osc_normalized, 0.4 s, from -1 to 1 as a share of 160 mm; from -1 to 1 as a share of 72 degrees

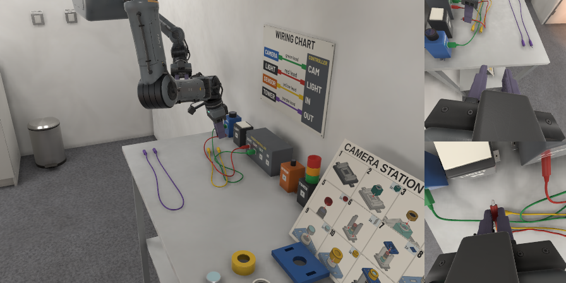R 368 -88 69, 22 -4 -98, -13 -99 1, 12. L 334 216 182, -25 -78 -57, -95 31 0, 30. Base. Camera -268 -1335 685, 39 82 -42, 90 -44 -1

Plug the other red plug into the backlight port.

[0.202, 0.068, -0.077, 0.004, -0.002, 0.031, 1.00, 0.000, 0.000, 0.000, 0.000, 0.000, 0.000, 0.36, 0.000, 0.000, 0.000]
